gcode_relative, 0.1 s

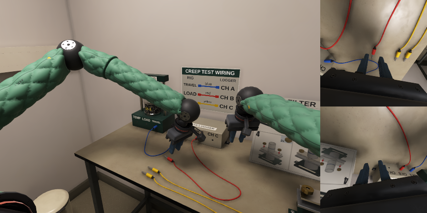R 758 -483 1000, 32 15 -94, -40 91 1, 28. L 655 -249 956, 14 32 -94, -91 41 0, 29. Base. Camera 23 -505 1388, 84 43 -33, 44 -90 -4

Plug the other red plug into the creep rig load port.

T1 G91 G1 X0.2 Y0.4 Z0.0
T2 G91 G1 X2.8 Y6.0 Z-12.6
